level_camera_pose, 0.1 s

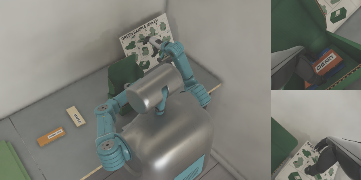R 89 1051 1230, -30 87 39, -53 -50 69, 72, tips 15 4 124, 21 90 125, 4 90 126. L -20 1321 1099, 0 100 0, 63 0 -78, 67, tips 15 -5 124, 21 -87 125, 4 -88 125. Base. Camera 2181, 1 75 66, 100 -1 0
R522763557470587539447450569072t500500500i500500500m500500500 L495830525500600500563500422067t500500500i500500500m500500500 B500500500

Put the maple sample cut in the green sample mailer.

L495822524500600500563500422067t499501500
